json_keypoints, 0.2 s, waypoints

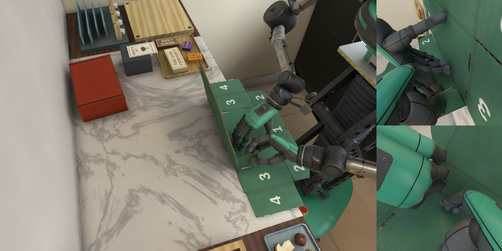R 428 40 17, 4 20 -98, 100 7 6, 96, tips 15 -12 123, 21 106 124, 4 106 126, -12 107 122, -28 104 102. L 482 116 51, 88 -7 -46, 7 100 -3, 0, tips 16 -45 121, 22 -57 125, 5 -57 123, -13 -58 121, -28 -56 109. Base. Camera 795 482 779, -18 -59 -79, -96 29 0
{"right": {"points": [422.5, 16.0, 134.1, 369.8, 35.9, 13.3, 485.3, 44.0, 19.9], "thumb": [15.4, -11.8, 123.2], "index": [21.1, 106.0, 124.1], "middle": [4.1, 106.0, 125.8], "ring": [-12.5, 106.9, 121.6], "little": [-28.1, 104.4, 102.2]}, "left": {"points": [375.6, 124.3, 106.9, 482.3, 125.8, 51.0, 481.0, 105.9, 51.5], "thumb": [15.7, -44.9, 120.9], "index": [22.4, -56.6, 124.7], "middle": [4.8, -57.2, 123.3], "ring": [-13.0, -58.0, 121.2], "little": [-27.5, -55.9, 109.1]}, "base": [0.0, 0.0, 0.000]}

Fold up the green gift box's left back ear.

{"right": {"points": [428.3, 16.3, 117.5, 368.9, 35.1, -0.3, 484.5, 44.7, 0.1], "thumb": [13.4, -10.8, 123.2], "index": [21.1, 105.6, 124.3], "middle": [6.0, 109.8, 126.9], "ring": [-12.6, 106.7, 121.6], "little": [-28.1, 104.3, 102.2]}, "left": {"points": [372.0, 126.3, 94.5, 477.5, 128.3, 36.6, 476.3, 108.3, 37.0], "thumb": [19.1, -68.0, 108.4], "index": [20.1, -39.7, 117.2], "middle": [4.5, -51.4, 121.1], "ring": [-12.4, -55.2, 119.9], "little": [-27.4, -56.4, 109.1]}, "base": [0.0, -0.1, 0.000]}
